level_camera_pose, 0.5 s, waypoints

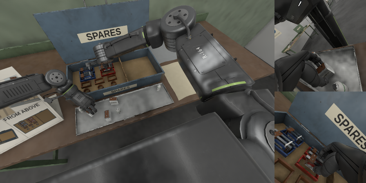R -191 453 463, -4 100 8, -33 -9 94, 21, tips 13 20 105, 20 53 106, 5 54 105, -8 36 47, -18 35 42. L -242 498 199, 5 100 -3, -88 6 48, 39, tips 13 -14 104, 20 -65 106, 5 -65 106, -8 -33 55, -18 -33 50. Base. Head -20 58. Camera 545, 0 85 53, 100 0 0
R452613366496600508467491594021t500500500i500500500m500500500r500500500l500500500 L439624300505600497412506548039t500500500i500500500m500500500r500500500l500500500 B500500500 E500500

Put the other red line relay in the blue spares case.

R452617367493599507469491595006t502523493i498486495m500490496 L439625300r500500499
